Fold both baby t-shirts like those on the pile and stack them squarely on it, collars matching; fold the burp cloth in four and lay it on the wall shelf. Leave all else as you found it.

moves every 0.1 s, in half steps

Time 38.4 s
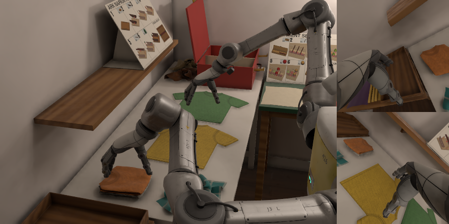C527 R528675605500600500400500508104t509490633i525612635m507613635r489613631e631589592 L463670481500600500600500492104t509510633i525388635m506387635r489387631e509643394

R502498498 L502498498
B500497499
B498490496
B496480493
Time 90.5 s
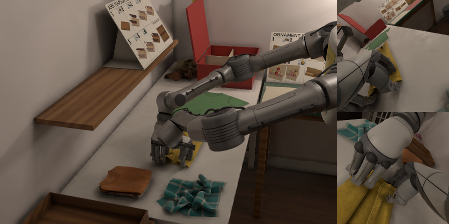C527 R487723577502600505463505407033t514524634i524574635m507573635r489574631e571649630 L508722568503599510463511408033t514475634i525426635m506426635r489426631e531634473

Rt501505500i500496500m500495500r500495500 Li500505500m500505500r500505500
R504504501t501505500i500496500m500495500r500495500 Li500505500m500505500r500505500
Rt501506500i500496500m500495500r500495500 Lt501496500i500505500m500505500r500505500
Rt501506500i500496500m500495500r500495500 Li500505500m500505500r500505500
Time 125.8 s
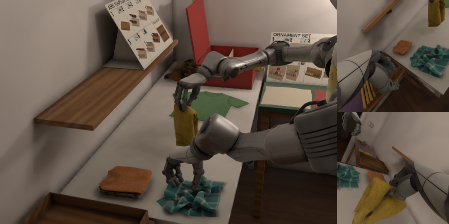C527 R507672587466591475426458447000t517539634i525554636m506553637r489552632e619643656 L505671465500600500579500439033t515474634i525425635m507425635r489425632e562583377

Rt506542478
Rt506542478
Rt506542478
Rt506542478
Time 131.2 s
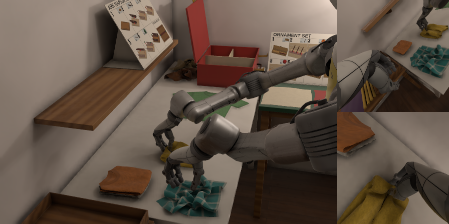C527 R489721587518598495406519530001t517542633i526558636m507559636r488561632e585665622 L505671464500600500579500439033t515474634i525425635m507425635r489425632e563583377

R500496502503500508500t496476500i499523499m500522499
R500498502501500508500t497482500i499517499m500514499r500512499
R498496502501500508500t499494499i499506499
R497496504503500508500t500500501
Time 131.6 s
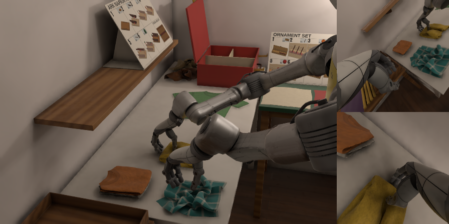C527 R488720587512599496405513530047t513519634i525582635m507581635r489581632e586666623 L505671464500600500579500439033t515474634i525425635m507425635r489425632e563583377

R497496504503500508500t500501500
R495496503503500508500
R495494503503500508500
R493494503503500508500
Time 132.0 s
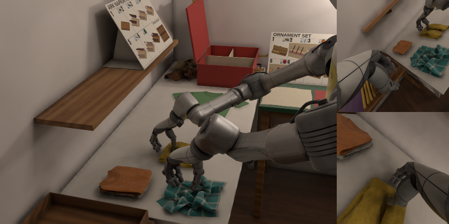C527 R487719587506600498405506530046t514520634i524582635m507582635r489582631e587667623 L505671464500600500579500439033t515474634i525425635m507425635r489425632e563583377

R493496503501500506500
hold
hold
hold
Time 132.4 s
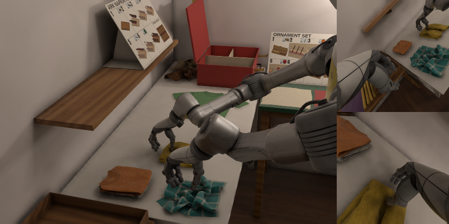C527 R485719588504600499405504530046t514520634i524582635m507582635r489582631e587668623 L505671464500600500579500439033t515474634i525425635m507425635r489425632e563583377

R502494502 L497498520t499503500i500497500m500497500r500497500
R502488502 L492500543500500498500t499506500i500494500m500494500r500493500
R497482504498498502500 L482504570501500496500
R497478506498496502500 L475506587501500496500
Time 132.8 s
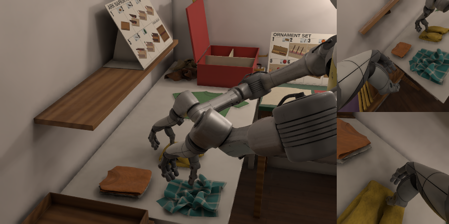C527 R485717588503600498404503529046t514520634i524582635m507582635r489582631e587667623 L502672474502600501579499439044t514479634i525419635m507419636r489418632e555583383

R497476508498496502500 L474508595501500496500
R497476506498496502500 L474508597503500496500e417500583
R497476506496494501500e493482509 L474510595e423502586
R497478508e492480511 L474512593502500498500
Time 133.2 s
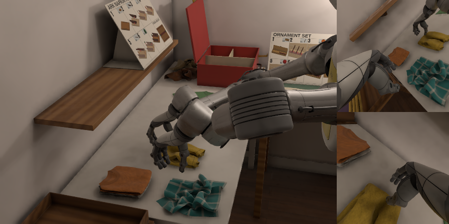C527 R484712589502600496403503526046t514520634i524582635m507582635r489582631e587664625 L496675494505600501579497439045t514479634i525419635m507419636r489418632e538582399

R494478511496496499500e493480509 L474514595503500496500
R494480511496494499500 L472516595503498496500
R492478515496492499500 L470520593503498496500
R493480519496492499500 L471524591503498496500
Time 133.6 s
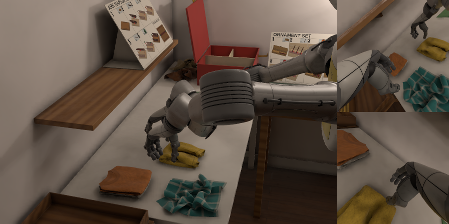C527 R482708592503600494402504521046t514520634i524582635m507582635r489582631e586661628 L489679514510600503579494439045t514479634i525419635m507419636r489418632e526585417

R493480521496494499500 L471526591503498496500
R493482521496494499500 L471526589502498498500e464524596
R495482523494492499500 L471528589502496498500
R499482524494492497500 L469530588502496498500
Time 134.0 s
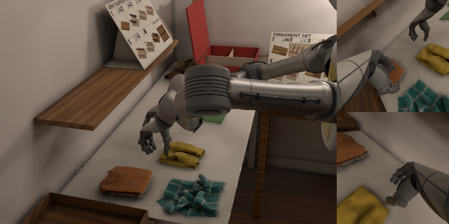C527 R480705596504599491401506516046t514520634i524582635m507582635r489582631e586657630 L483685533513599504580492441045t514479634i525419635m507419636r489418632e518589437

R503482523494492497500 L471532589503496496500
R505484523494492497500 L471530587503496496500
R508486525494494497500 L471530587503496496500e490536598
R510486528494494497500 L469532587504494499500e496536598
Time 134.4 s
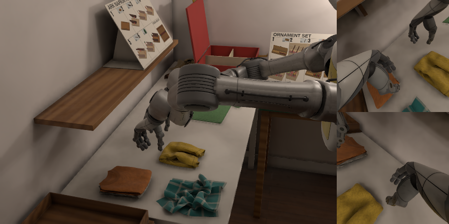C527 R481702601507599487401509511046t514520634i524582635m507582635r489582631e587654634 L477692551517598505581489443045t514479634i525419635m507419636r489418632e515596456

R512486532492492497500 L470536585504494499500e501542603
R511486534492492497500 L472536581503494496500e507550594
R510490528493494495500 L478528568502494498500e509548580
R507490519 L483518548502496500500
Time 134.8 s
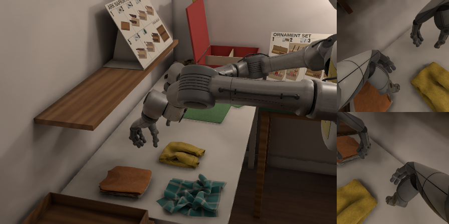C527 R483701608511598482401512505046t514520634i524582635m507582635r489582631e590650637 L472699568520598507583487446045t514479634i525419635m507419636r489418632e515603475

R505494507498498498500 L489512521
R502494500 L496502501502498502500
hold
hold
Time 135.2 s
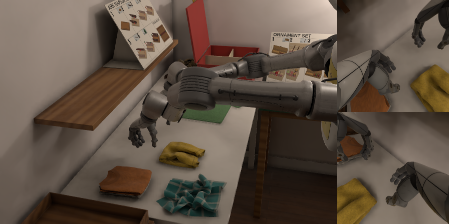C527 R483700609511598482401512505046t514520634i524582635m507582635r489582631e590650638 L471700569519598508584488447045t514479634i525419635m507419636r489418632e516606479

hold
hold
L501498496
R501498496 L499498492
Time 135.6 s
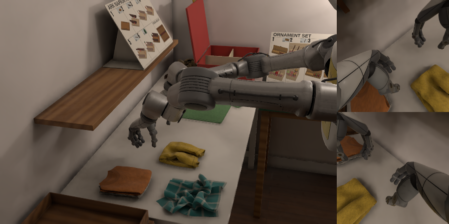C527 R483700609511598482401512505046t514520634i524582635m507582635r489582631e590650638 L471700569519598508584488447045t514479634i525419635m507419636r489418632e516606479

hold
hold
hold
R509500491 L512502500
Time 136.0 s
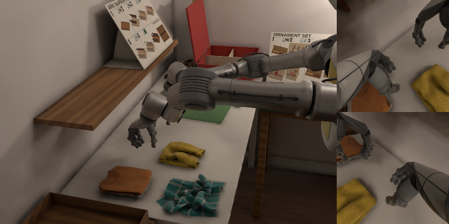C527 R483700608511598482401512505046t514520634i524582635m507582635r489582631e590650638 L470700569519598508584488447045t514479634i525419635m507419636r489418632e516606478

R516504484500502500500 L521506505
R524512477498506500500 L531512509502498498500
R526516473498508500500 L539516512502496498500
R528524472498506500500 L539524512502496498500
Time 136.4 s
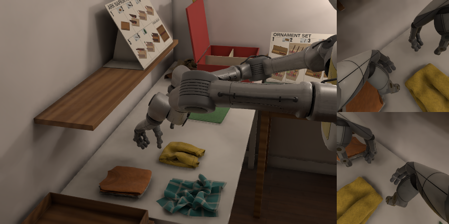C527 R488703604510598481401512509046t514520634i524582635m507582635r489582631e593653638 L477703571520598509585488448045t514479634i525419635m507419636r489418632e516608478

R526526473498506502500 L536528513
R522532475 L533532513502498500500e504530517
R518534474500502500500 L531534512
R513538478 L523540509
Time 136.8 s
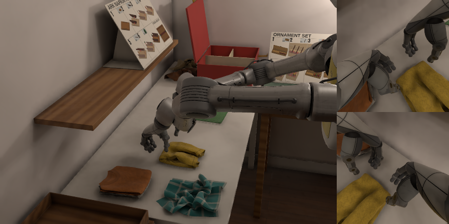C527 R492710599510597480401512511046t514520634i524582635m507582635r489582631e596658637 L483710574520598510585488449045t514479634i525419635m507419636r489418632e516613480

R509544479 L517544507
R504544486500502500500 L512544504
R503544490 L506542501
R503536496 L504536499
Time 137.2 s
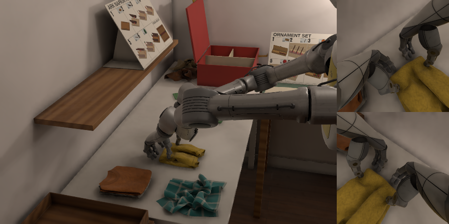C527 R492720597510597479401512512046t514520634i524582635m507582635r489582631e597663634 L484720575520597510585488449045t514479634i525419635m507419636r489418632e517622482

R502524498 L504526499
R503512496 L502512498
hold
hold
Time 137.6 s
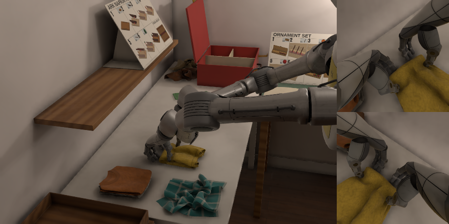C527 R492722597509597480401512512045t514520634i524582635m507582635r489582631e597665633 L484722576519598510585489449044t514479634i525419635m507420635r489418631e518625482

Lt500501500m500498500
R502502498t500501500i500499500m500499500r500498500 Lt500498500i500501500m500501500r500502500
Rt501504500i500496500m500496500r500495500 Lt501495500i500504500m500504500r500505500
Rr500495500
Rt501504500i500496500m500496500r500495500 Lt501496500i500504500m500504500r500505500
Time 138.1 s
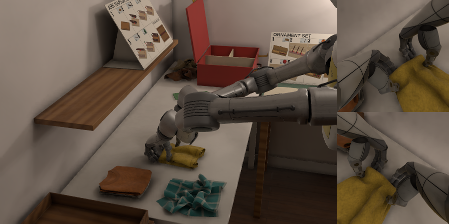C527 R492722597509597480401512512040t514522634i524578635m507578635r489577631e597665633 L484722576519598510585489449037t514476634i525422635m507423635r489423631e518625482

Rt501504500i500497500m500496500r500495500 Lt501496500i500504500m500504500r500505500
Ri500497500m500496500r500495500 Li500504500r500505500
Rt501504500i500497500m500496500r500495500 Lt501496500i500504500m500504501r500505500
Rt501504500i500497500m500496500r500495500 Lt501495500i500504500m500504501r500505500
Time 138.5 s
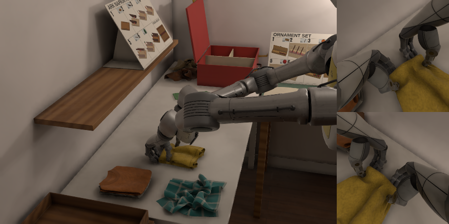C527 R493722597510597480401512512033t514525634i524574635m507573635r489570631e597665633 L484722576519598510585488449030t515474634i525427635m507428635r489429631e518625482

Rt501504500i500497500m500496500r500495500 Li500504500m500504500r500505500
Rt501505500i500497500m500496500r500495500 Lt501495500i500504500m500505500r500505500
Rt501505500i500497500m500496500r500495500 Lt501495500i500504500m500505500r500505500
Rt501505500i500497500m500496500r500495500 Lt501494500i500504500m500504500r500505500
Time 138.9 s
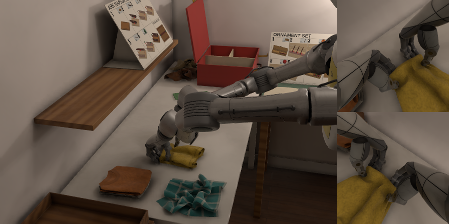C527 R493722597510597480401512512026t515528634i524570635m507568635r489564631e597665633 L485722576520598510585488449022t515470635i525432635m507434635r489435631e518625482

Rt501506500i500497501m500496501r500495500 Lt501493500i500504500m500505500r500505500
Rt501506500i500496501m500496501r500495500 Lt501493499i500505500m500505500r500505500
Rt501507500i500495500m500495500r500495500 Lt501497499i500505500m500505500r500505500
Rt501507500i500493500m500494500r500495500 Li500505500m500506500r500505500
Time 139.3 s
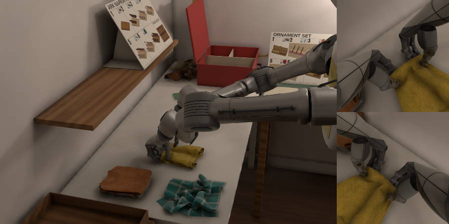C527 R493722597510597480401512512017t515531635i524566636m507563636r489558632e597665633 L485722576520597510585488449015t515469635i525437636m507438636r489442631e518625482

Rt501508500i500493500m500494500r500494500 Li500506500m500506500r500505500
Rt501503499i500493500m500494500r500494500 Li500506500m500506500r500505500
Ri500492499m500494499 Li500507500m500507499r500505500
Ri500492499m500493499 Li499507499m500508499
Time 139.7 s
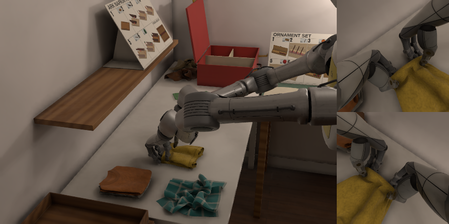C527 R492722597510597479401512512010t515531635i525558636m507557636r489552632e597665633 L484722576520598510585488449012t515470635i526442637m507443637r489448632e518625482

Ri500492498m500493499 Lt501495499m500503498
Rt501512497m499497498 Lt502478494i497511495m499507496
Rt503529491i497487494m499493496 Lt505463486i496518491m498511493
Rt506543482i494480490m499489493 Lt506453479i494523488m498515492
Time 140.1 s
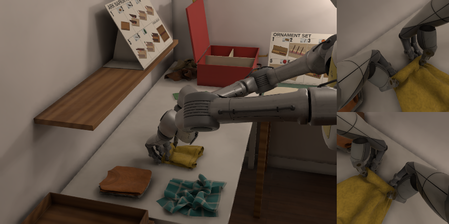C527 R492722597510597479401512512004t516534635i526554635m507555636r489551632e597665633 L485722576520597510585488449006t516467634i523446635m506444636r489449631e518625482

Rt506545479i494478489m499487493 Lt506455479
Rt506544478m498486492 Lt506456479
Rt506544478i493477488m497485492 Lt506456479i493524488m496517492
Rt506544478i494475487 Lt506456479
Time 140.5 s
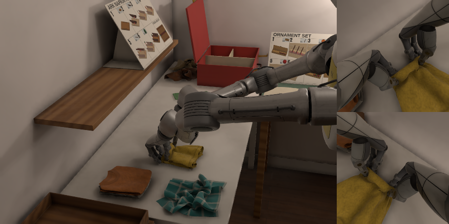C527 R492722597510597479401512512003t516536634i525554636m505556636r489551632e597665633 L485722576520597510585488449005t516466634i526447635m507444637r489449631e518625482

Rt506544478m499484492 Lt506455478i492524487
Rt506544478 Lt506454478
R504492499t506544478 L503492494t506454478m500517491
R506478499500502502500t506544478m498483491 L505480491502502502500t506454478e495480495
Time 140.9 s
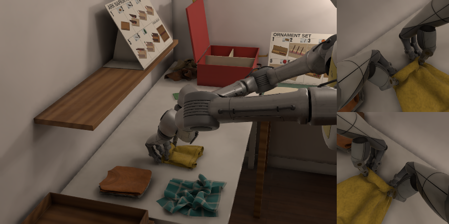C527 R493721597509597479401512512003t516536635i525554636m508556637r489551632e597665633 L485721576520598510585488449004t516466635i526447635m505444637r489449632e518625482

R512460498501502506500t506544478e509490520 L512462488503502505500t506454477m500518490e490472482
R519446497503502508500t506544478 L518446486503502507500t506454477e488472470
R523436495503502510500t506544478 L522436485505498509500t506455477e489472464
R527438492503500510500t506544478 L527438484505496511500t506455478
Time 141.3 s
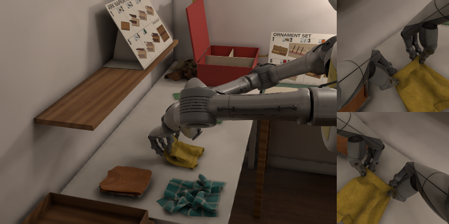C527 R496710596502598481401505514003t516536635i525555636m506556637r489551632e601663638 L488710574514598514586495449004t516465635i526446636m506444638r489449632e515619476

R527440492503500510500t506544478 L529440484505494511500t506455478
R529444492504500513500t506544478 L531444482505492511500t506455478
R529442492504500515500t506544478 L531444480506492513500t506455478
R532442490504500515500t506544478 L529444480506494513500t506455478e496478473
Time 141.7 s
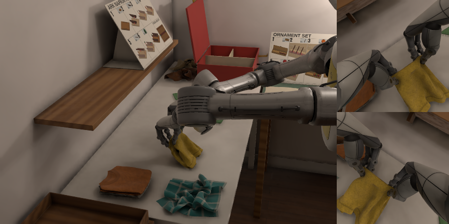C527 R501699595493598483401495514003t516537635i526555636m506556637r489551632e607662642 L494699571504598518588505454004t516464635i527446636m506443638r489449632e514614469

R530442488502500514500t506544478 L529444480506496513500t506455478e495474477
R530442486502502514500t506544477 L527442478506496515500t506455478
R529444484504504517500t506544477i492473486 L527444478508496517500t506455478
R525442481503504519500t506544477 L524444475508496517500t506456477
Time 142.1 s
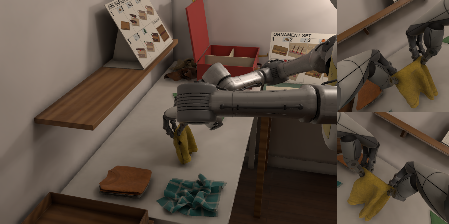C527 R507687592480597485403483516003t516537635i526556636m506556637r489551632e613661645 L499687568492597523589518457004t516464635i527445636m506443638r489449632e513610463

R517444478505504523500t506544477 L514446470509498520500t506456477e500486472
R506446471504502525500t506544477 L503446466511498524500t506456477
R496452461506502525500t506544477 L494454457511498524500t506456477
R490460454506502525500t506544477 L489462448511498522500t506456477
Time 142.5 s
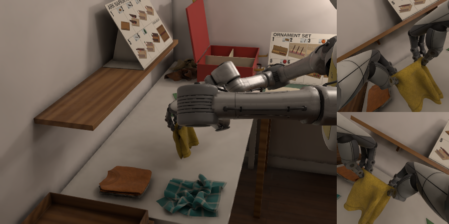C527 R507676586464592489408466516002t516537635i526555636m506557638r489551632e613665643 L499676561477592530585535460004t516463635i527445636m506443638r489449632e513607456

R490472456505502521500t506544477 L487474450509498520500t506456477e501502452
R493482463504502517500t506544477 L490482460506498515500t506456477e501502464
R497488479501500510500t506543477 L495490477503498508500t506456477
Rt506543477 L497498490t506456477
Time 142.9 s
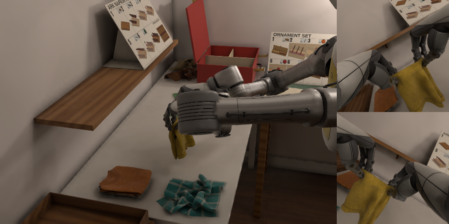C527 R505673579455589490412456517002t516538634i526556636m506557638r489551632e610671637 L497672555468589534582544463004t516463635i527445636m506443638r489449632e514608448

Rt506543478 L499500496500500502500t506456477
Rt506543478 Lt506456477
R500498500t506543478 L501500496t506456477
Rt506543478 Lt506456477
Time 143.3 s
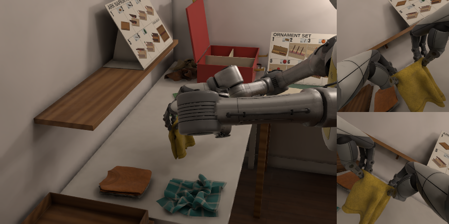C527 R505673579454588490412456517002t516538634i526556636m506557638r489551632e610671637 L497673555468588534582544463004t516463635i527445636m506443638r489449632e514608448

Rt506543478 Lt506456477
Rt506543478 Lt506456477
Rt506543478 Lt506456477
Rt506543478 Lt506456477
Rt506543478 Lt506456477
Rt506543478 Lt506456477
Rt506543478 Lt506456477
Rt506543478 Lt506456477
Rt506543478 Lt506456477
Rt506543478 Lt506456477
Rt506543478 Lt506456477
Rt506543478 Lt506456477
Rt506543478 Lt506456477
Rt506543478 Lt506456477
Rt506543478 Lt506456477
Rt506543478 Lt506456477
Rt506543478 Lt506456477
Rt506543478 Lt506456477
Rt506543478 Lt506456477
Rt506543478 Lt506456477
Rt506543478 Lt506456477
Rt506543478 Lt506456477
Rt506543478 Lt506456477
Rt506543478 Lt506456477
Rt506543478 Lt506456477
Rt506543478 Lt506456477
Rt506543478 Lt506456477
Rt506543478 Lt506456477
Rt506543478 Lt506456477
Rt506543478 Lt506456477
Rt506543478 Lt506456477
Rt506543478 Lt506456477
Rt506543478 Lt506456477
Rt506543478 Lt506456477
Rt506543478 Lt506456477
Rt506543478 Lt506456477
Rt506543478 Lt506456477
Rt506543478 Lt506456477
Rt506543478 Lt506456477
Rt506543478 Lt506456477
Rt506543478 Lt506456477
Rt506543478 Lt506456477
Rt506543478 Lt506456477
Rt506543478 Lt506456477
Rt506543478 Lt506456477
Rt506543478 Lt506456477
Rt506543478 Lt506456477
Rt506543478 Lt506456477
Rt506543478 Lt506456477
Rt506543478 Lt506456477
Rt506543478 Lt506456477
Rt506543478 Lt506456477
Rt506543478 Lt506456477
R499498496502500502500t506543478 L497500492t506456477
R490498482503500505500t506543478 L489500478501500504500t506456477
R479500467503500508500t506543478e473514474 L477500462503498508500t506456477
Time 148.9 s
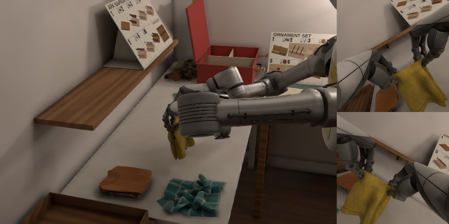C527 R503673577452588491413454516002t516538634i526556636m506557638r489551632e609672636 L496672553466587535581546463004t516463635i527445636m506443638r489449632e514609446

R467500451502500512500t506543478e465522461 L465502446506498513500t506456477e507512451
R458502443504500517500t506543478e461528450 L456502439508498515500t506456477e511514441
R454500441505500519500t506543478e460528444 L453504437508498515500t506456477e513516439
R449500444503500519500t506543478e462526442 L450504440506498515500t506456477
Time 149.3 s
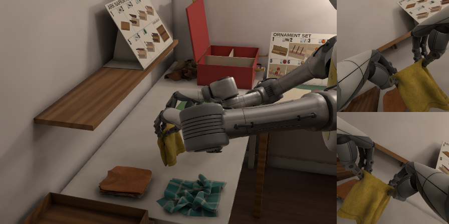C527 R494673566443582493418444515002t516538634i526556636m506557638r489551632e602677627 L487673541457582538576556467004t516463635i527445636m506443638r489449632e516611435

R449500448503500519500t506543478e464522442 L447502444506498517500t506456477
R446502452503500519500t506543478e466520445 L445502446508498517500t506456477
R444502454503500521500t506543478e466516445 L443502447507496519500t506456477
R442502455503500521500t506543478 L440504451507496519500t506456477
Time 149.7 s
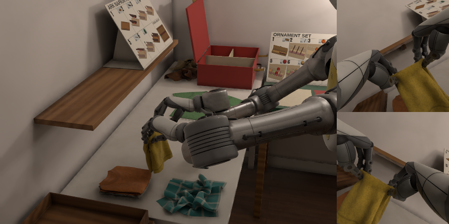C527 R482673556433574495426434514002t517538634i527556636m506557638r489551632e595681616 L475673531446574541569566471004t516463635i527444636m506442639r489449632e519614425

R439502459505500519500t506543478 L438504455508498517500t506456478
R439502463503498519500t506543478 L437504459506498517500t506456478
R436504467503498519500t506543478 L435506462506498517500t506457478e506520489
R435504474503498519500t506543478 L434506470506498517500t506457478e502522498
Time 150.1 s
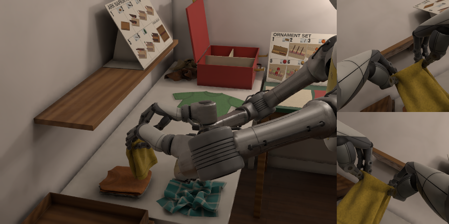C527 R468673548424565496435425512002t517539634i527556636m506557638r489551632e588682604 L461673523438565544561575475003t516463635i527444636m506442639r489449632e521618420

R432504482503498519500t506543478 L431506476506498517500t506457478e499526508
R431506490501498518500t506543478 L430506484506498515500t506457478e495528518
R429508500502498516500t506543478 L428508496506500513500t506457478e492528527
R436508507502498512500t506543478 L433508502505500511500t506457478e491524531
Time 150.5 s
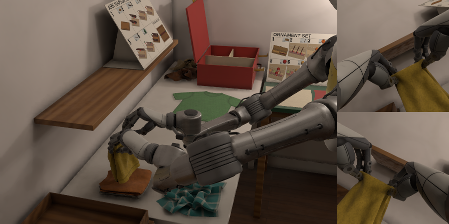C527 R453675546417556497444418510002t517539634i527556636m506558638r489551632e582681595 L446675521432556547553582479003t516462634i527444636m506442639r489449632e520623422

R450508513503500508500t506542478 L447506506503500508500t506457478e491522533
R468504512t506542478 L467502505501498506500t506457478
Rt506542478 L488500502t506457478
R499496504500498502500t506542478 Lt506457478
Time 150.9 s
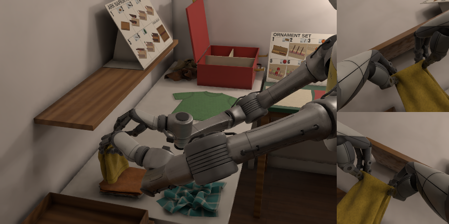C527 R447676547416554497446416509002t517539634i527556636m506558638r489551632e578677592 L440675522430554547551584480003t516462634i527444636m506442639r489449632e519626426

R504496503t506542478 L500498498t506457478
Rt506542478 Lt506457478
Rt506542478 Lt506457478
Rt506542478 Lt506457478
Rt506542478 Lt506457478
Rt506542478 Lt506457478
Rt506542478 Lt506457478
Rt506542478 Lt506457478
Rt506542478 Lt506457478
Rt506542478 Lt506457478
Rt506542478 Lt506457478
Rt506542478 Lt506457478
Rt506542478 Lt506457478
Rt506542478 Lt506457478
Rt506542478 Lt506457478
Rt506542478 Lt506457478
Rt506542478 Lt506457478
Rt506542478 Lt506457478
Rt506542478 Lt506457478
Rt506542478 Lt506457478
Rt506542478 Lt506457478
Rt506542478 Lt506457478
Rt506542478 Lt506457478
Rt506542478 Lt506457478
Rt506542478 Lt506457478
Rt506542478 Lt506457478
Rt506542478 Lt506457478
Rt506542478 Lt506457478
Rt506542478 Lt506457478
Rt506542478 Lt506457478
Rt506542478 Lt506457478
Rt506542478 Lt506457478
R499498504t506542478 L498498500t506457478
